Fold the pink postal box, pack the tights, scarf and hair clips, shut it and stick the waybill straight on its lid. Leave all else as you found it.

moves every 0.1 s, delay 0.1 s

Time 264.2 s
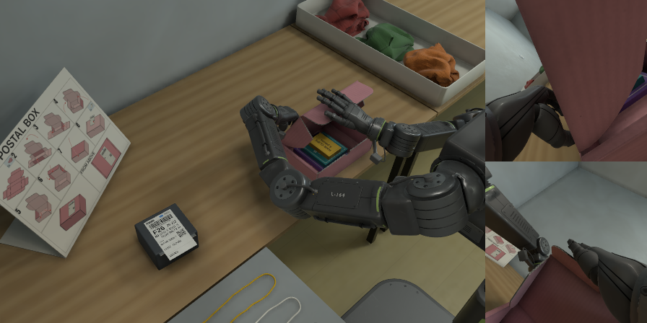C548 R558723488431561539447421530024t546587562i523621581m503628585r486619585l467603571e666735498 L538752509515598514429521433036t513485604i517436605m504437605r489436602l477435592e533712418

R524548475t502500500
R526550471
R524552472t499500500
R520554476r499501498
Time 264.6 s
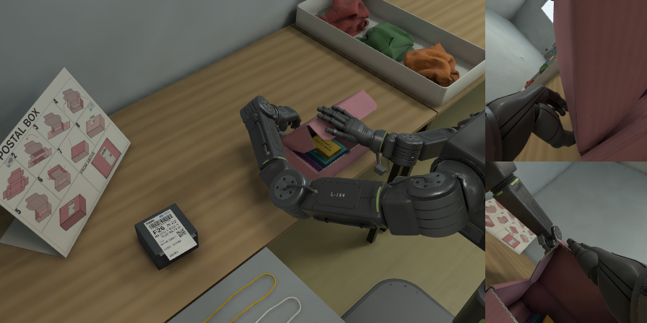C548 R565737481435566537443425533025t548587562i523621581m503628585r486621583l467604570e675740491 L538752509515598514429521433036t512485604i517436605m504437605r489436602l477435592e533712418

R515554482 Li501501500
R511550486r498500499
R508541491r498501498l499498502 Li501501501
R505529494r498501498
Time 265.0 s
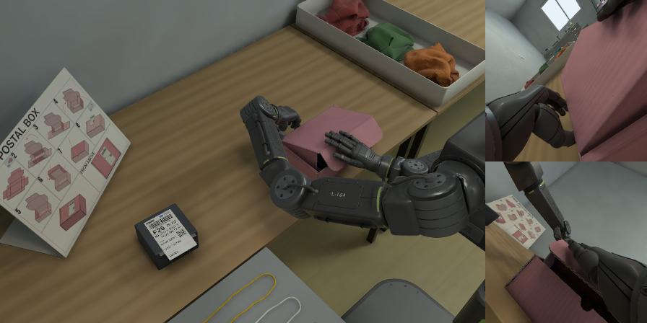C548 R570753475435566537443425533025t546587562i523621581m503628585r486621583l467604571e680743485 L538752509515598514429521433035t512485604i518437605m504437605r489436602l477435592e533712418

Rr498501497
R500500500r499501497l500499502
R497477504r499501496e494496510
R492457509l500500501e488493517
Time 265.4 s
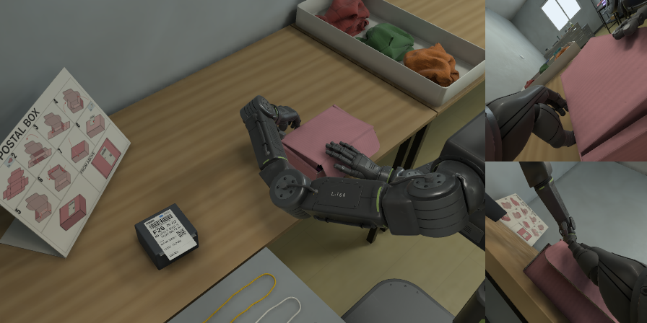C548 R571758474435567537442425533025t546587562i523621581m503628585r485621583l466603572e681743485 L538752509515598514429521432035t513485604i518437606m504437605r489436602l477435592e533712418

R487444515r500501498 Li500500499
R484441518501500501500r501500501
R484446517504500506500r501498503
R490458509507500511500r501499501l500501499 Li499500500
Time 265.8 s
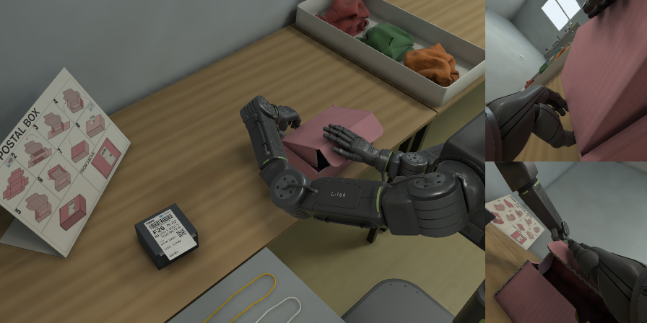C548 R566741479435566537442425533025t546587562i523621581m503628585r485622581l466603573e674740491 L538752509515598514429521432035t513485604i518437605m504437605r489436602l477435592e533712418

R501475495509500516500
R510490484510500518500l500501498
R515500477511500519500l500501498
R514505476511500520500 Li501500500
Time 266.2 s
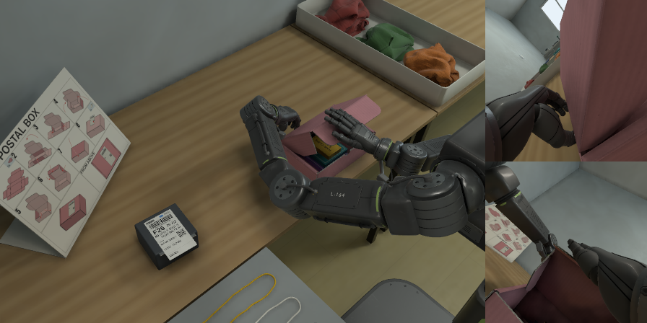C548 R566732478426551543456414525025t546587562i523621581m503628585r485621582l466603572e676742489 L538752509515598514429521433035t513485604i517437605m504437605r489436602l477435592e533712418

R509508478511499520500l500501498
R504510481511499520500t500501500
R501510484511499519500
R501509486510499517500l500501498
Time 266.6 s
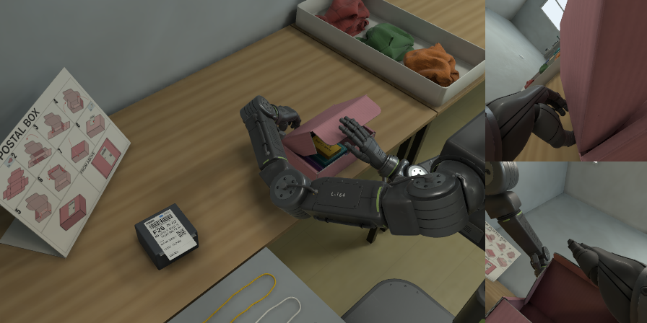C548 R568734472417528548476404514024t547587562i523621581m503628585r485621582l467602573e677744484 L538752509515598514429521432035t513485604i518437605m504437605r489436602l477435592e533712418

R501506491
hold
R500501498501500502500t500499500
Li499500500
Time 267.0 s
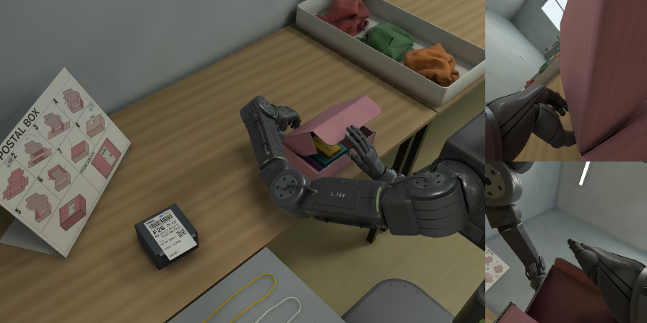C548 R568736470414514549488401507024t546588562i523621581m503628585r485621582l467601574e675745483 L538752509515598514429521432035t513485604i518437605m504437605r489436602l477435592e533712418

hold
Rt501500500
R499503503499500498500
R496508507498500496500t499501500 Li501500500
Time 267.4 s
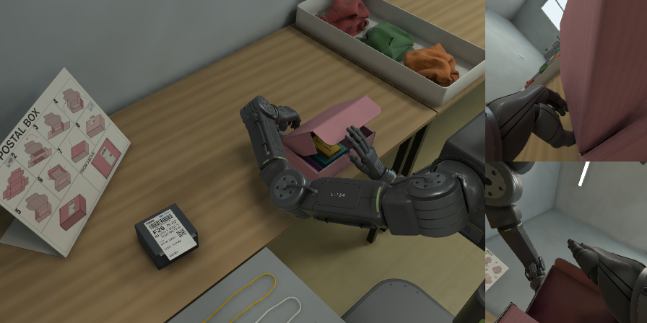C548 R568736470414514549488401507025t547587562i523621581m503628585r485621582l467602574e675745483 L538752509515598514429521433035t513485604i517437605m504437605r489436602l477435592e533712418

R495515508t499500500
R495520506
R496521504500500500500
R497520503501500501500
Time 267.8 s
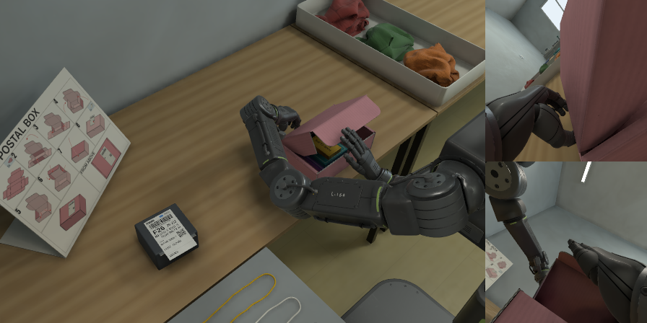C548 R566741472414517549485401508024t546587562i523621581m503628585r485621582l467602573e674745483 L538752509515598514429521432035t513485604i518437605m504437605r489436602l477435592e533712418

R496517504
R496516504l499501498e492499502
R500517504498500497500l499501498
R505519504494500491500l499501498
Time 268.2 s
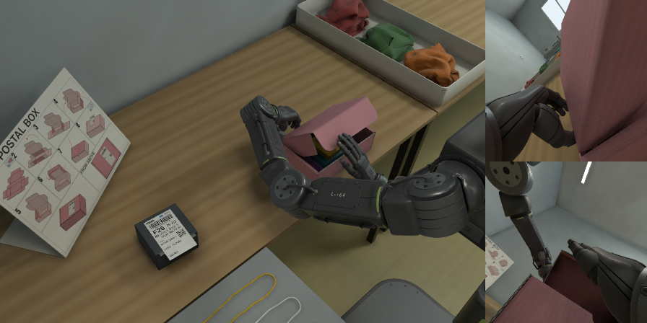C548 R565747473414516549486401508024t546587562i523621581m503628585r485621582l467603572e672745483 L538752509515598514429521432035t513485604i518437605m504437605r489436602l477435592e533712418

R509519502491500486500l499501498
R510517500490500483500l499501497 Li499500500
R511514497489499481500l498501497
R511512496489499481500l498501497
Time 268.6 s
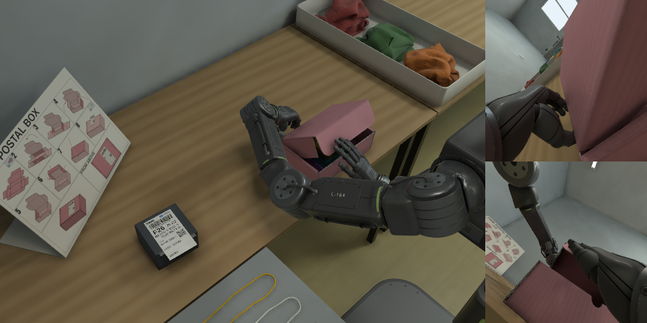C548 R568754474419535547469406517024t546587562i523621581m503628585r485622581l468603572e677745482 L538752509515598514429521432035t513485604i517437605m504437605r489436602l477435592e533712418

R511511494489499482500r500501500l498501497
R510510495490500483500r500501500l498501496 Li501500500
R507508496493500487500m500501500r499499502l498502495 Li501500501
Rr499498502l500501498
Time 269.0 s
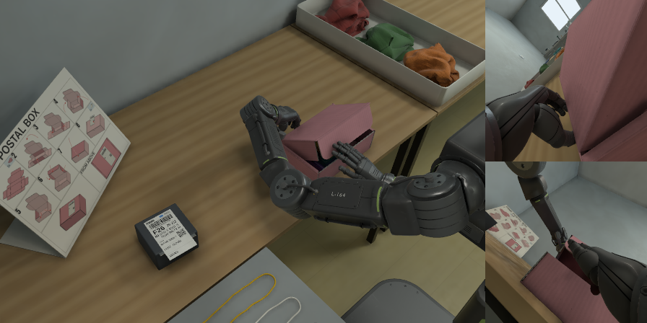C548 R572757472427555542452416527026t546587562i523621581m504631582r486625578l466604571e682745481 L538752509515598514429521432035t513485604i517437605m504437605r489436602l477435592e533712418

Rm500498503
Rm500498503r499497503 Li501501500
R500501500r499496505l500501499
hold
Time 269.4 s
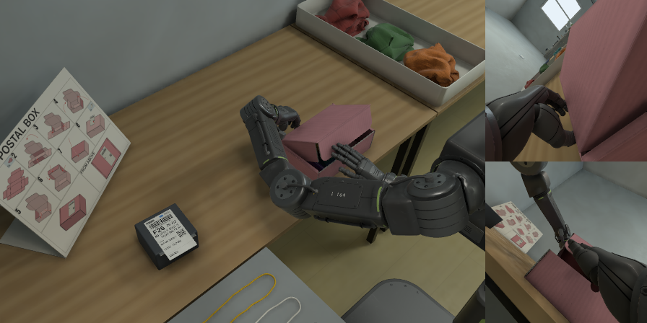C548 R572758472429557541450418528026t546587562i523621581m504631583r485624579l466603572e683745481 L538752509515598514429521432035t513485604i517437606m504437605r489436602l477435592e533712418

R500501500499499499500m500497503r499496505 Li501500499
R501503501498497498500m500497503r499495505l500501498
R501505501498496497500m500498502
R502508500497497496500m500497503r500496504 Li501500500
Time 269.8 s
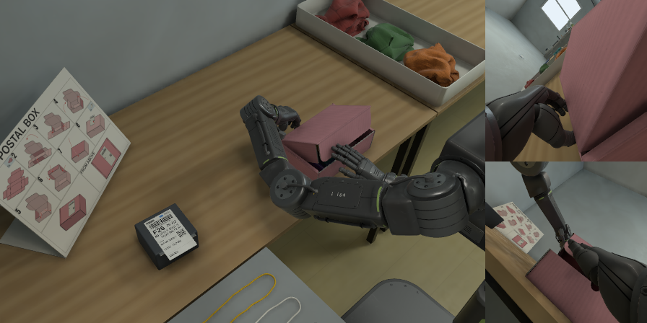C548 R572759472428558539449419527025t546587562i523621581m504629585r485622582l466603572e684744482 L538752509515598514429521432035t513485604i517437605m504437605r489436602l477435592e533712418

R503509499497499495500r500496504l500501499e500498505
R504510497496499493500r500496505
R506510496496500492500r500496505
R507510495495500491500m500498502r500497504l500501498 Li502500500
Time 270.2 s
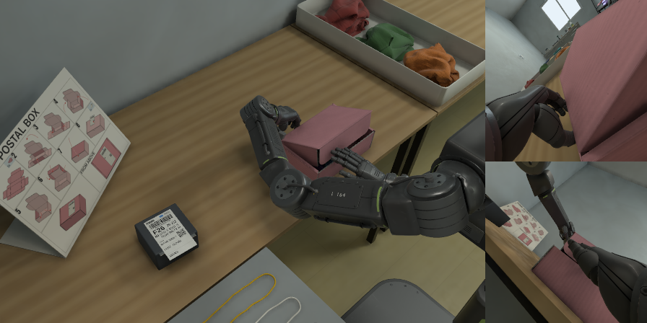C548 R574762471431563536444423529024t546587562i523621581m504628586r485621583l466604571e684744482 L538752509515598514429521432035t513485604i517437605m504437605r489436602l477435592e533712418

R507510495495500491500r500497503
R507510495495500492500
R506508496496500494500r499498502l500501499
R504506497r499499501
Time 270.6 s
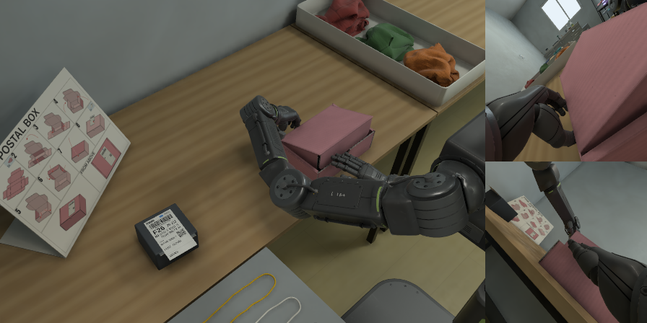C548 R576765469437570533438429532024t546587562i523621581m504628586r486619585l467603572e686744482 L538752509515598514429521432035t513485604i518437605m504437605r489436602l477435592e533712418

Rm499499502r499500500
Rl500501498 Li501500500
Rr499500500 Li500500501
Rm499499501r499500500
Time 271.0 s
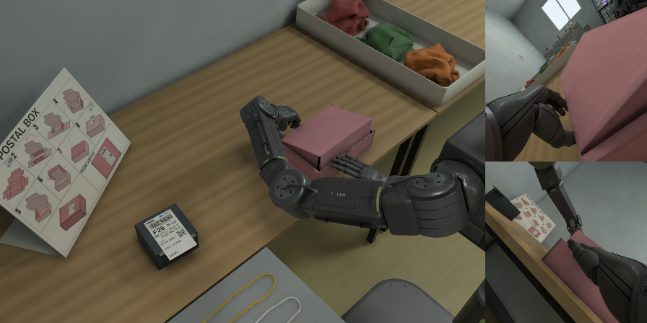C548 R577766468438571532437430533025t546587562i523621581m504629586r486621583l467604571e686744482 L538752509515598514429521432035t513485604i518437605m504437605r489436602l477435592e533712418

R500499500m498498502l499501499
R504487501501500501500m498498502r499500500
R510470501502500503500m498498501
R509457509502501504500m498498501l500501499 Li501501499
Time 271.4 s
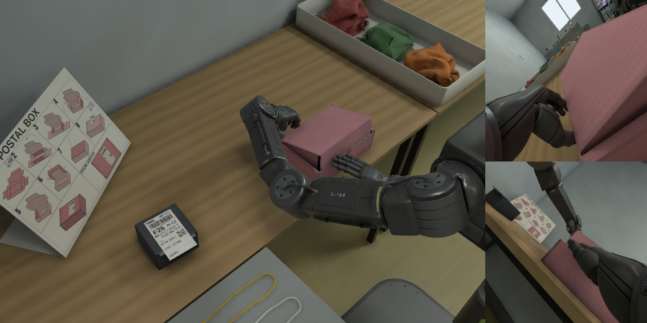C548 R578763469437571533437429532024t546587562i523621581m503627587r485621583l466604570e687743483 L538752509515598514429521432035t513485604i518436606m504437605r489436602l477435592e533712418

R504451519502501504500m500501499r500501499
R492461531499501499500
R481475537495500491500
R481491530492500485500
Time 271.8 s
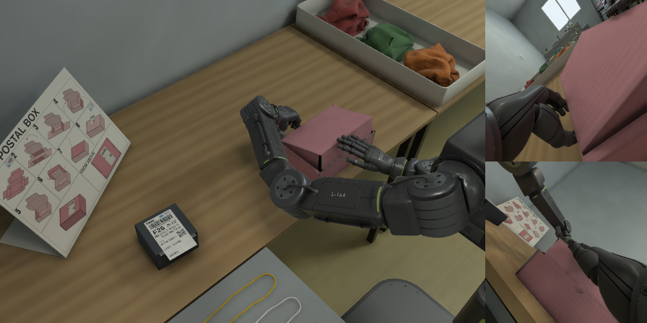C548 R577750477438571533437430533024t546587562i523621581m503628586r485622582l466605570e686740489 L538752509515598514429521432035t513485604i518437605m504437605r489436602l477435592e533712418

R490503516491500482500m501500500 Li500499500
R500510503492500485500
R505514497494500490500l500499501
R506518496496500493500l500499501
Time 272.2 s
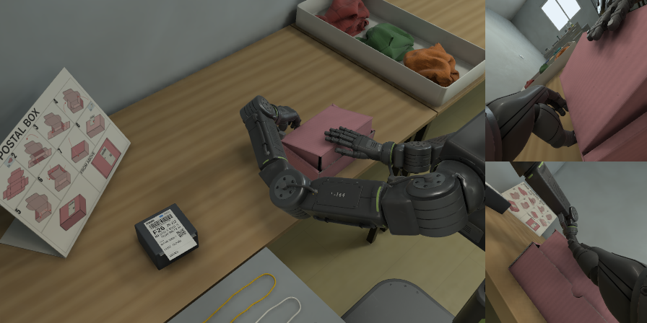C548 R575752480451583526426445539024t546587562i523621581m504628586r485622582l466605570e681738494 L538752509515598514429521432035t513485604i518437605m504437605r489436602l477435592e533712418

R506522495497500494500 Li500499500
R505523495497500494500l500498501
R504520496l500498502
R503516497498500497500 Li500499501
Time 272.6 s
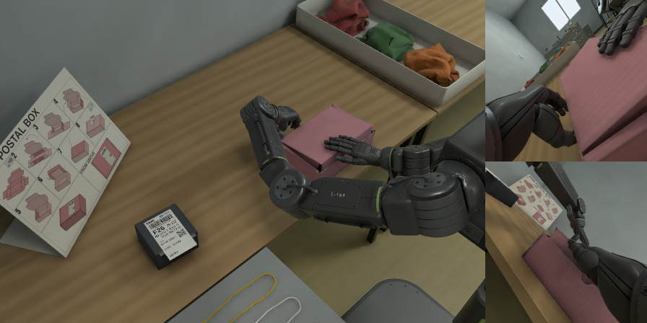C548 R577759479456587523423450541025t546587562i523621580m504629586r485622582l466603571e682738493 L538752509515598514429521432035t513485604i518437605m504437605r489436602l477435592e533712418

R502513499l500498502
R501509499i500499501
Ri500499501l500498502
hold
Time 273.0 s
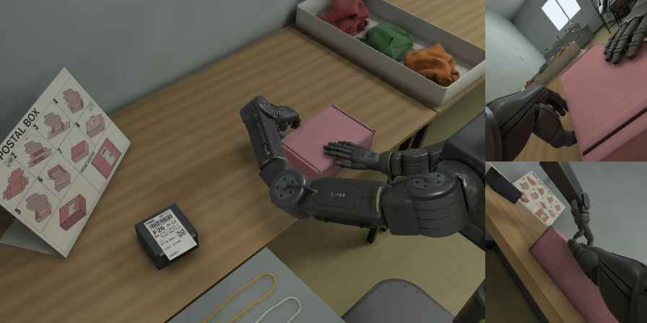C548 R577763479457588523423452541025t546587562i523621581m504629585r485622582l467602572e683739492 L538752509515598514429521432036t513485604i518436606m504437605r489436602l477435592e533712418

hold
Li500500499
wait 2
Rm499500500
R502494503501500503500 L499493500501498499500t500496500i500504500m500504500r500504500l500504500
R506479512504499508500 L494477502504494497500t500495500
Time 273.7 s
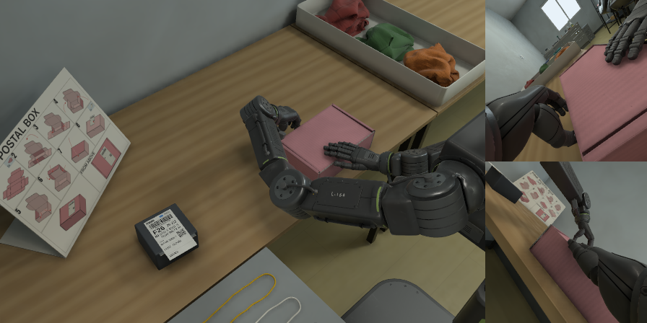C548 R577763479457587523423451541025t546587562i523620581m503629585r485622582l467602573e683738492 L538752509515598515430521432034t513484604i517437605m504438605r489437602l477436592e532712418

R511466524507498514500l500501500 L489460501507491494500t500499500i500499500m500501500
R515460538508498516500m501500500 L488446493511491490500t501490498i500504499m500502499
R511462543508496516500l500502499 L486446481513491489500t500501500i500499500m500501500
R497466535506491515500 L480458463512488491500t500493499i500504500m500503500
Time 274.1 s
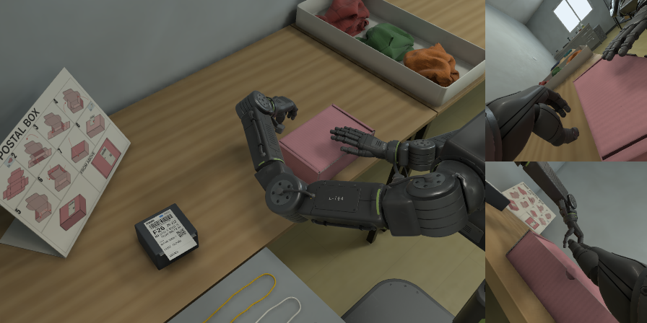C548 R580751489444578528431437535025t546587562i523620581m504629585r485622582l466603572e691732498 L534737508521594526439534429024t513477603i517441604m504441605r489440602l477439592e529712411

R481469522505485515500l500501498 L473473448510484494500t499503501i500499501m500500501e482507429
R468472510505481514500 L469484438507481496500t500498500i500501500m500501500
R463475503505479513500l500501499 L468490434506480497500t500503501m500499500
R463478500504478510500 L468492434505479498500
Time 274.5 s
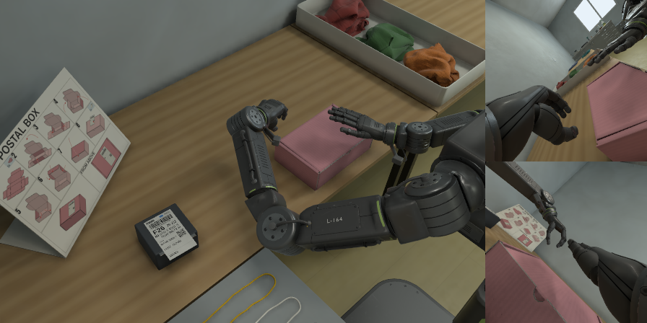C548 R571742495428566520436425519025t546587562i523620581m504629585r485622582l467603573e690727503 L525730491520590539455544422024t513478604i517441605m504442605r489440602l477439592e523714387

R465480498504477507500 L468493434505479498500
R468483498504476504500l500501498 L468493435505479498500
R470484497504475502500 L467493434505479498500
R473486499504475499500 L467494434505479498500e510464426
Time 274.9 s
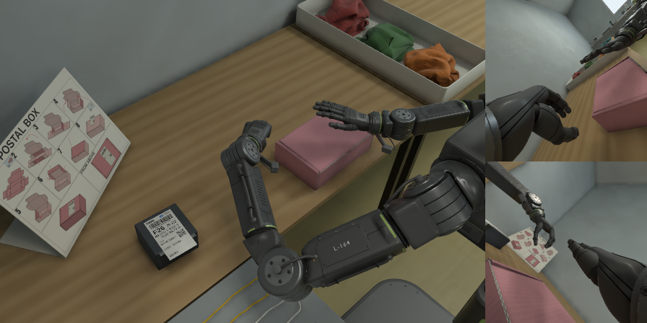C548 R560736494421561503439421499025t546587562i523620581m504629585r485622582l467603572e682724509 L514728471511587548476550417026t513480605i517441605m504441605r489440602l477439592e524709361

R477489501505477496500l500501499 L469494437504480499500
R483492503505480493500l499501498 L473495444503482499500
R488494506504484491500 L476497452502485500500
R492496508504486490500e479462521 L479498457502486500500
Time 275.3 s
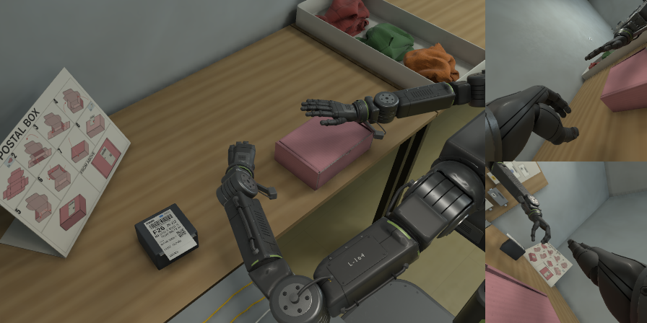C548 R553733494426566488437425480025t546587562i523620581m504629585r485622582l467602573e673713517 L504726452501584554494554416026t513480605i517441605m504441605r489440602l477439592e528696341

R493497510505487489500 L478499455502485500500e522491468
R494497512506487487500 L476499451501484500500e531508467
R496496516506488483500 L472500444501481500500e538519467
R499495522507490480500 L469500438501480500500e541520469
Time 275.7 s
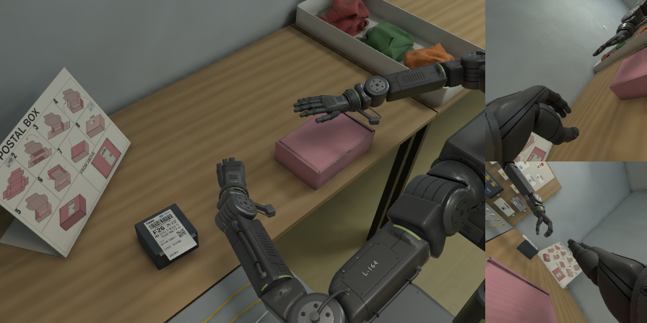C548 R551733497438576482431436466025t546587562i523620581m504629585r485622582l466602573e666700523 L496726437493583555509556418026t513480605i517441605m504441605r489440602l477439592e537696330

R502495527508492478500 L468501435501478500500e541518472
R504494530508493477500 L467501434501478500500e539515476
R507491533508496476500 L467502434501478500500e536512480
R509487534508499476500 L467501434501478500500e533513485
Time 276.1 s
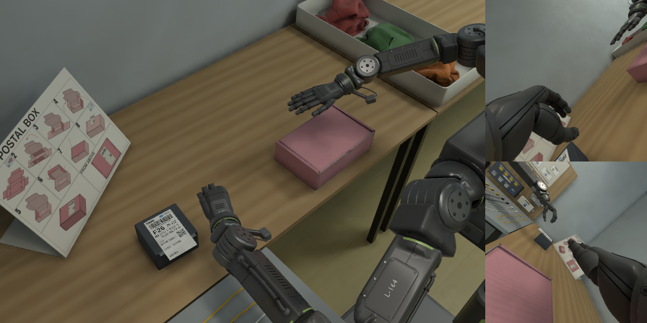C548 R552732506460590484422457455025t546587562i523620581m504629585r485622582l466602573e658683526 L485726417480582554528557423026t513480605i517441605m504441605r489440602l477439592e550702322

R513484537509502476500 L467502434501478500500e531517490
R515481537509505476500 L468501436501478500500e527516493
R516480538509506476500 L476501450501483500500e519510495
R516480537509506477500 L486501470
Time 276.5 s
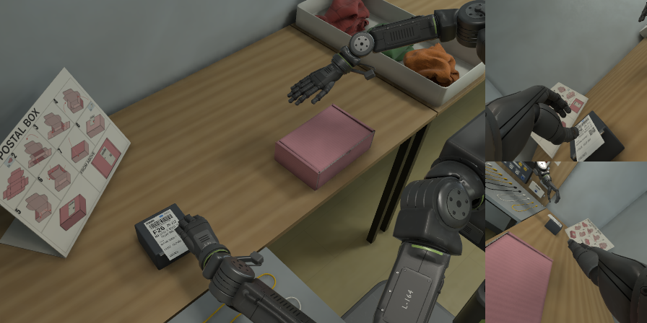C548 R557727518485599494412484455025t546587562i523620581m504629585r485622582l466602573e654667525 L474726397468581549545559432026t513480605i517441605m504441605r489440602l477439592e559707319

R513484529507505483500 L495501486
R508490517504503490500
hold
Rl500501499
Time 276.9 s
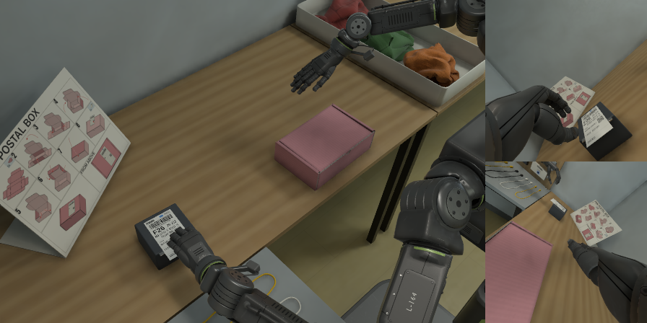C548 R560723526500600500409500459025t546587562i523620581m504629585r485622582l466603573e651660523 L473726394467581548547559434026t513480605i517441605m504441605r489440602l477439592e560707319

hold
Rl500501498
Rl500501498
hold
R502500500l500501498 L501498501
hold
Rl500501498
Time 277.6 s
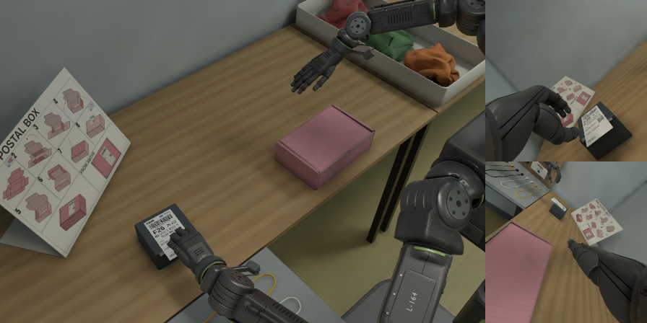C548 R560723526500600500409500459025t546587562i523620581m504629585r485622582l467602573e651660523 L473726394466581548547559434026t513480605i517441605m504441605r489440602l477439592e560707319

hold
hold
Rt501500501i500500501l500501498
Rt513489507i499494507m500496504r500499501
Rt519465522i497484515m499486511r501494506l501500500
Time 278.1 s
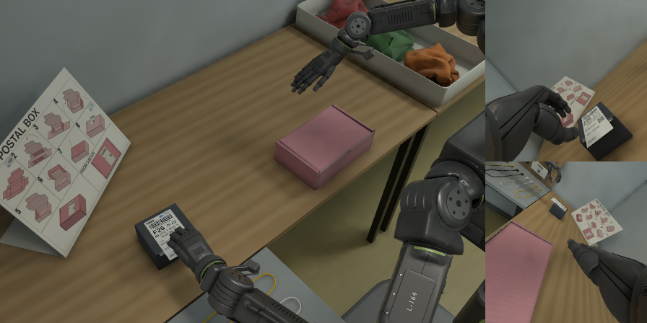C548 R561723526500600500409500459026t550585564i522619583m504628586r485622582l467601574e651660523 L472726394466581548547559434026t513480605i517441605m504441605r489440602l477439592e560707319

Rt505441535i496476518m499474516r503482514l503496505
Rt472425536i496477515m499473514r504476516l507491509
Rt454435521i498483509m500479509r503477513l507489509
Rm500485504r502485507l505492506
